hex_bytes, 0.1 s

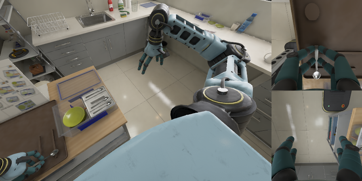R 85 347 401, 0 100 0, -83 0 -55, 112, tips 19 -66 131, 19 66 131, -19 66 131, -19 -66 131. L -467 547 -49, 0 100 0, -56 -1 83, 5, tips 19 10 130, 19 -12 130, -19 -10 130, -19 9 130. Base. Camera 578, 0 83 55, 100 0 0

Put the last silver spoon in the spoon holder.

8008008008008008000008008008008008008008008008008008008008058026F6800800800FFF800800800800800800800800800800800800800800800
